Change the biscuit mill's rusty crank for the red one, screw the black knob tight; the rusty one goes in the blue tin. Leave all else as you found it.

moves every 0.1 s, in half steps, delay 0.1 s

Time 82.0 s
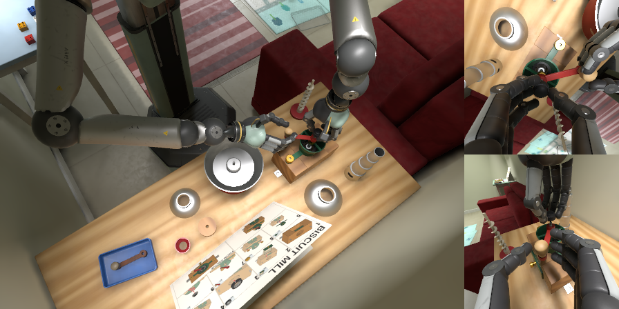C568 R543694354593531518519500402030t500475645i523522647m500523647r477523647e407639329 L566690352500600500410500544021t500519645i523489645m500480647r477490645e558598423

hold
L498502504
L498504504
hold
L499504506
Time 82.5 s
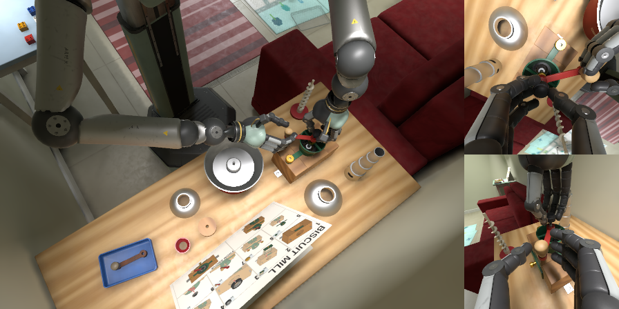C568 R543694354593531518519500402030t500475645i523522647m500523647r477523647e407639329 L566691352500600500410500544021t500519645i523489645m500480647r477490645e557599423

Lt500490496i500502499
hold
Lm500514495r500501500
Lt500489496i500503499m500515495
L498500504t500487495i500504498m500516494r500503499
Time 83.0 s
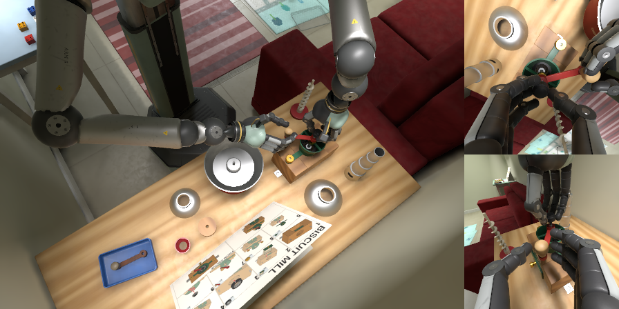C568 R543694354593531518519500402030t500475645i523522647m500523647r477523647e407639329 L566691352500600500410500544021t500518645i523489645m500480647r477490645e558599423

L498492504t500486495
L498482504i500504499
L500478503t500487495
L498480504
L499488506
L501494504t500489496i500503498r500499500
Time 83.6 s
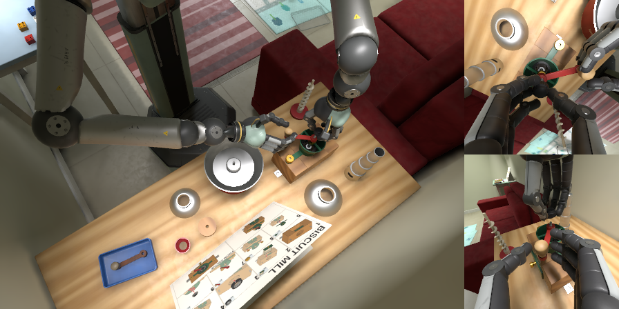C568 R543694354593531518519500402030t500475645i523522647m500523647r477523647e407639329 L566688352500600500410500544020t500518645i523489645m500480647r477493644e558597423

Li500503499m500516495
Lm500515495
hold
L498502504m500516494
L497506502
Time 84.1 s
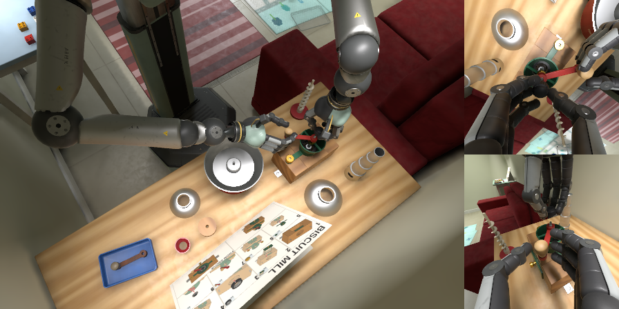C568 R543694354593531518519500402030t500475645i523522647m500523647r477523647e407639329 L566687352500600500410500544021t500518645i523489645m500480647r477492644e558597423

L497508502
L498508501
L500506503
L498504504
L498504504
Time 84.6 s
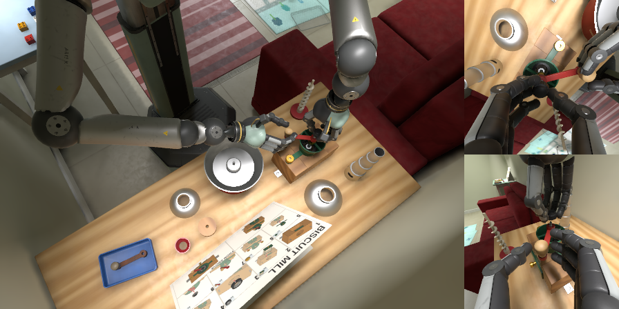C568 R543694354593531518519500402030t500475645i523522647m500523647r477523647e407639329 L566689352500600500410500544020t500518645i523489645m500480647r477492644e557598423

L498504504
L501504504
L501504504
L498504504
R500498503500498500500 L498502504
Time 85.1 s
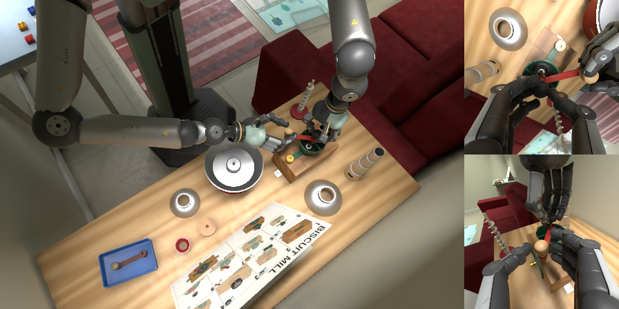C568 R543694354593531518519500402030t500475645i523522647m500523647r477523647e407639329 L566691352500600500410500544020t500518645i523489645m500480647r477492644e557599423

L499502506
L501502504
hold
hold
hold
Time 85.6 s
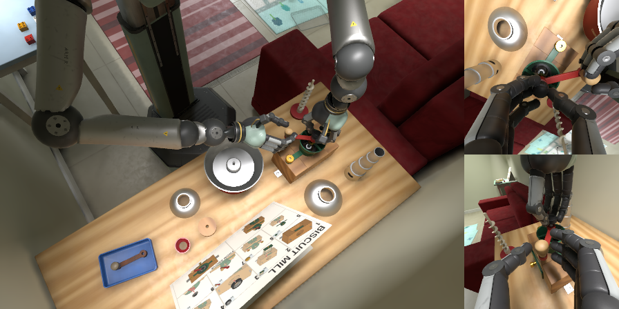C568 R543694354593531519519500402030t500475645i523522647m500523647r477523647e407639329 L566692352500600500410500544020t500518645i523489645m500480647r477492644e557600422

Rt500504500i500497500m500497500r500497500 L504500505500504500500
Rt500509498i500495499m500496499r500496499 L506502505499510498500
Rt500501500i500498500m500499500r500499500 L504504505499522498500
Rt500504499i500498500m500498500r500498500 L504502505500538500500
Rt500513495i500493498m500493498r500493498 L504500502500568500500e490486490
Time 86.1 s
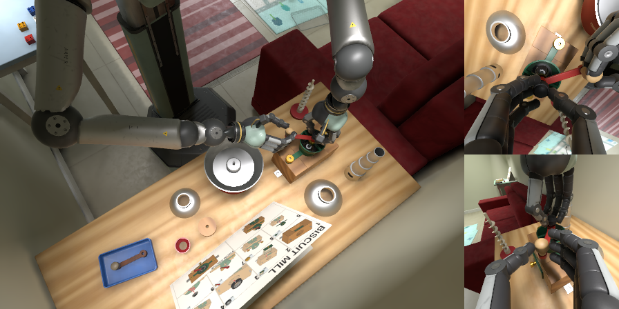C568 R543694354593531519519500402023t500479644i523519646m500520646r477520646e407639329 L566693352500600500417500556020t500518645i523489645m500480647r477492644e557600423

Rt500523490i500487496m500488496r500488496 L506500501500598500500
Rt500497501i500501500m500500501r500501500 L504498499500612500500
Rt500493503r500505502 L503498498497614500500
Rt500490503 L502498499497612500500e487478493
R503498500t500493502 L502498499500612500500i500504498m500515495
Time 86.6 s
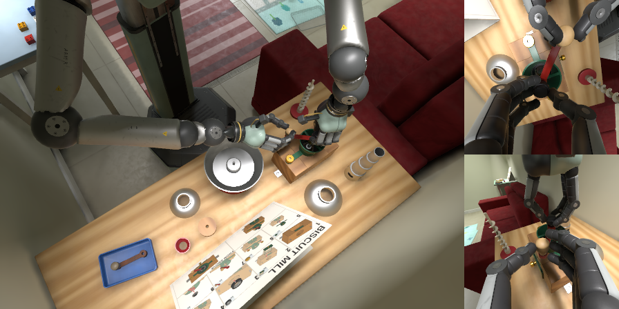C568 R543694354593531519519500402021t500481644i523517646m500520647r477518646e407639328 L567693351500600500496500600020t500518645i523489645m500480646r477492644e555595421

R500500497t500496501 L499498498500614500500
R498500497 L496500498499612498500e490502493
R499498496t500501500 L494498499499612498500e492516493
R501498494 L494498502500614500500
R501496492 L494500502500614500500e495512494
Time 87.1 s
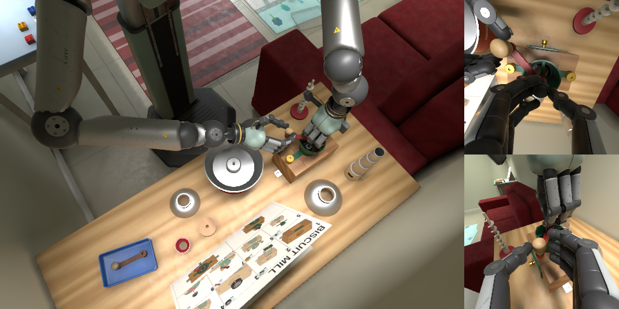C568 R543694352593531519519500402025t500476646i523519646m500519647r477519646e407639328 L567693349500600500585500552020t500518645i523489645m500480646r477492644e552592420

R500498493t500502499 L492498503500614500500e492518493
R500498493t500503499 L494498505500612500500e496514495
R501498494 L494500505500614500500t500488496i500505498e496506495
R501498494 L495500506500612500500e498502497
R502498493t500502499 L495498509500614500500e499502498
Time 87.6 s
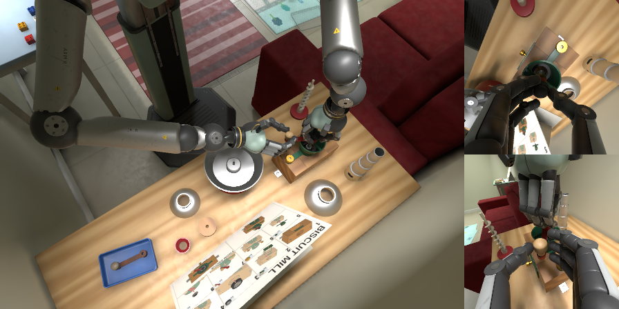C568 R543694350593531519520501402023t500478645i523519646m500519647r477519646e407638328 L565693349500600500586500449020t500518645i523489645m500480646r477492644e552593419

R502496493 L496500511500614500500i500504498e499502498
R502498496t500502499 L497500510500614500500e500494500
R500498497t500502500 L499498511500614500500e500496500
L499498511500612500500e500500500
L501500512500612500500e501496502
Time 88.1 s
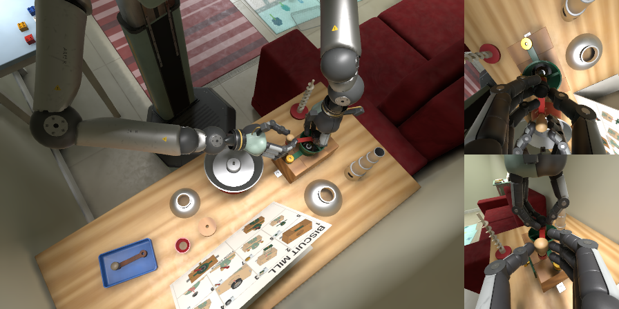C568 R544694348593531519519500402022t500480644i523519646m500519647r477519646e407638328 L564693350500600500497500400020t500519645i523490644m500481646r477492644e553591420

L503500510499614498500e501496502
L503500510500614500500e501496502
L505498509500612500500t500489496m500514495e500500500
L506500508500614500500e496496498
Rt500500501 L506500508500606500500
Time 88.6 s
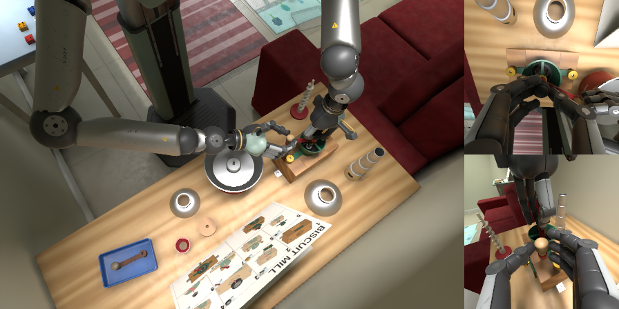C568 R543694348593531519519500402022t500480645i523519646m500519647r477519646e407638328 L565693352500600500411500455020t500519645i523490644m500481646r477492644e554589421

L505498506500566500500i500503499
L502498506500522500500
hold
hold
Rt500500499 Lt500494498i500502499m500507498
L501500504499494498500t500499500i500501500m500500501
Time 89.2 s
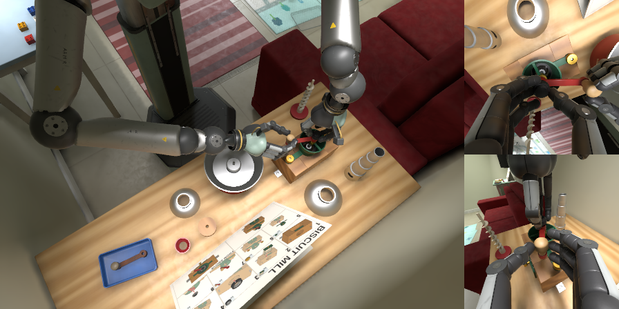C568 R543694348593531519519501402022t500480646i523519646m500519647r477519646e407638328 L565693352500600500400500494020t500519645i523490645m500481646r477492644e553586421

L501500504499488498500t500501500i500499500m500499500r500499500
L501498504500478500500
L498500501500442500500t500501500i500498500m500499499r500498500e506532498
L496500501500404500500i500498500r500498500
L497498502500388500500t500504499i500494500m500495500r500494500
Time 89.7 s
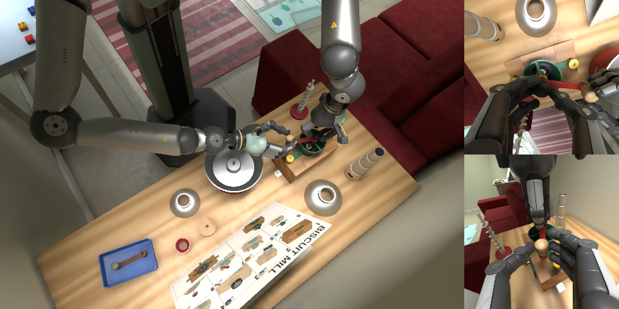C568 R543694348593531519519500402022t500479645i523519646m500519647r477519646e407638328 L565693352500600500404500471024t500521646i523488645m500479647r477491644e554589421

L497496500500384500500t500507499i500487501m500493500r500488502
L499498498500384500500t500507499m500495500r500488502
L499498498500386500500i500493501m500498500r500490502
L499498498500386500500t500501500i500497501m500501500
L500498500501384502500t500499500m500502500e490522487
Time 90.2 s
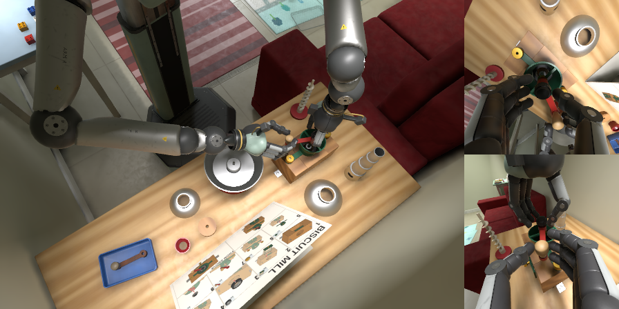C568 R544694348593531519519500402022t500479645i523519646m500519647r477519646e407638328 L565693351500600500480500402037t500528645i523476646m500473646r477478646e555597421

L501498502500386500500e488510491
L501498502500384500500e491502492
L501498502500386500500
L502498503500386500500e493512490
L504498505500384500500e494504495
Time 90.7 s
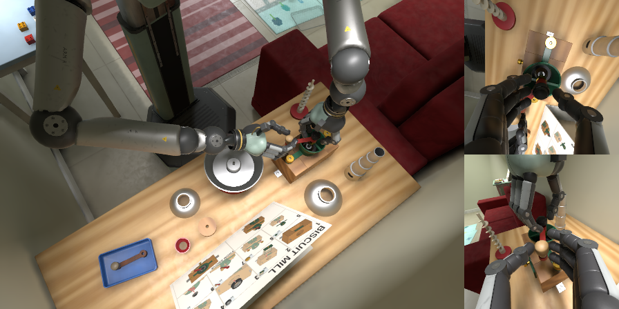C568 R543694348593531519519500402022t500479645i523519646m500519647r477519646e407638328 L565693350500600500578500437034t500527645i523475646m500475646r477476646e554600420

L504496505500384500500
L500496507500386500500e494508499
L502498506500386500500e495498496
L500498507498388501500
L499496506498388501500e500508497
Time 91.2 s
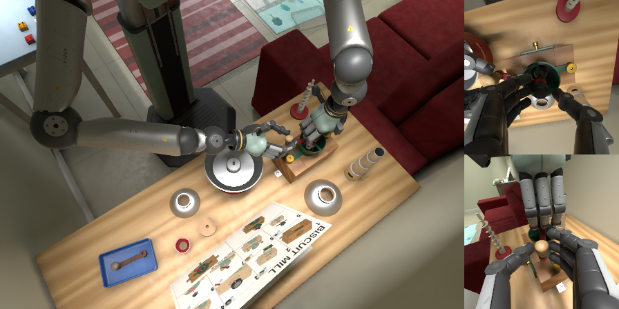C568 R544694348593531519519500402022t500479645i523519646m500519647r477519646e407638328 L566693350500600500592500540034t500527645i523475646m500475646r477476646e554600420

L500498507501390502500
L498500507501392502500e491504495
L498502507500392500500e499500498
L499494506500390500500e499498498
L498496507500390500500e496496495
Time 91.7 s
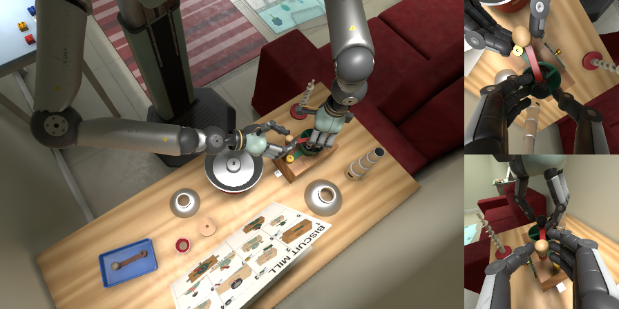C568 R543694348593531519519501402022t500479645i523519646m500519647r477519646e407638328 L566693350500600500512500599034t500527645i523475646m500475646r477476646e555601421

L498498507500390500500e495498496
L498498504500388500500e494504492
L500498503500388500500
L500496503500416500500
L498500504498462501500
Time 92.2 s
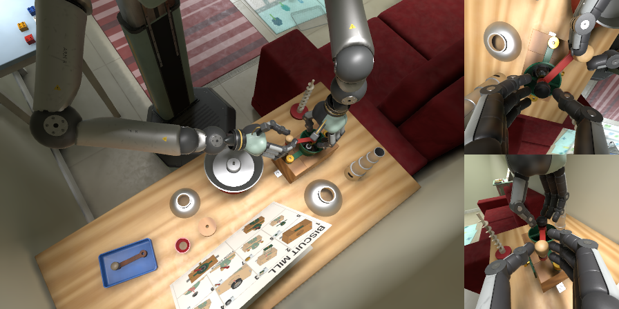C568 R544694348593531519519500402022t500479645i523519646m500519647r477519646e407638328 L566692350501600500419500559034t500527645i523475646m500475646r477476646e555602421

hold
L499498506
hold
hold
L498498504500502500500t500497500i500503500m500503500r500503500
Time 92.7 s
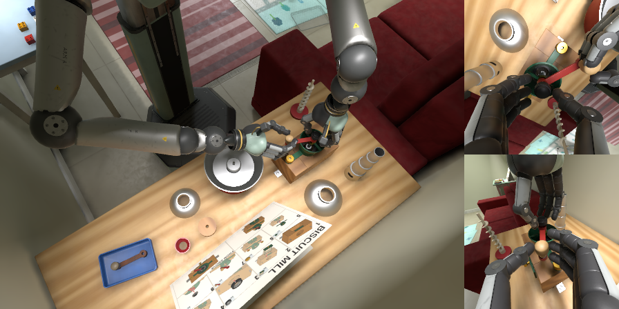C568 R544694348593531519519500402022t500479645i523519646m500519647r477519646e407638328 L566692350500600500410500544034t500527645i523475646m500475646r477476646e556603422

Lt500493500i500507500m500507500r500504500
L498498504500502500500t500490500i500505500m500504500
L498498504500504500500t500496500i500505500m500504500r500504500
L498498504500504500500t500502500i500505500m500499500r500504500
L499498506500504500500r500504500
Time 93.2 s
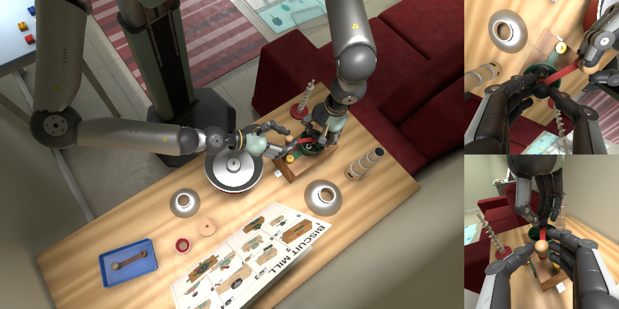C568 R543694348593531519519500402022t500479645i523519646m500519647r477519646e407638328 L566692350500600500411500546025t500522645i523480646m500479647r477480646e556603421

L499498506500508500500t500499500i500499500m500501500r500499501
L501498504500512500500t500484495i500505498m500508498r500505498
L500498503499540498500t500471487i500512495m500515495r500511495e492484496
L498498504499582498500t500470485i500514494m500517494r500514494
L500498503498606501500m500519493e491472495
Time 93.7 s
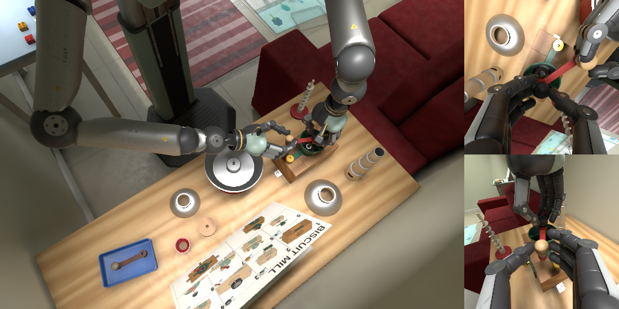C568 R544694348593531519519500402022t500479645i523519646m500519647r477519646e407638328 L566692351500600500420500560022t500518644i523488645m500479647r477486645e556601421

L501496502498612501500t500473485i500506497m500524491r500506498
L502496499500612500500t500476487i500502500
L499496498500614500500t500476487i500502500m500526491r500502500
L496496498498614501500t500477489i500501501
L496496498498616501500t500479490i500500501m500525492r500500501
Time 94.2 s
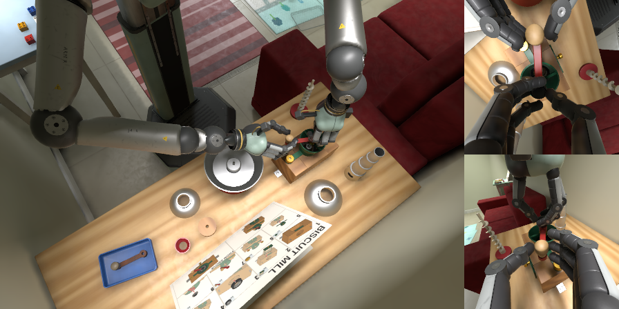C568 R544694348593531519519500402022t500479645i523519646m500519647r477519646e407638328 L566693351500600500510500599021t500515643i523498641m500476647r477497640e555594421

L494496499500616500500t500480491i500499501m500524492r500498501
L493496500500616500500t500483492i500498501m500522493r500497501
L491496502500618500500t500485494i500497502m500518495r500496502e490496493
L492498503500616500500t500487495i500496502m500516496r500496502e492506493
L491498505500616500500t500488495i500496502m500518495r500496502e496510495
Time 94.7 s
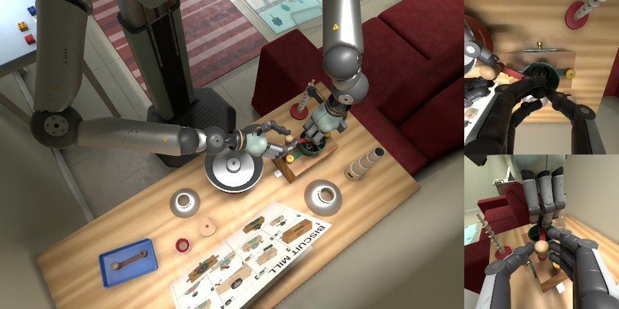C568 R544694348593531519519501402022t500479645i523519646m500519647r477519646e407638328 L566693350500600500593500537021t500516644i523497642m500477647r477495642e553588420

L492498506500616500500t500490496i500496501m500515496r500497501e496510495
L495498506500616500500t500491496i500496501m500513496r500497501e496510495
L496498508500616500500t500491497m500514496r500497501e496510495
L496500508500616500500e494502495
L498498507500616500500t500487495i500501500m500515495r500501500e494504495
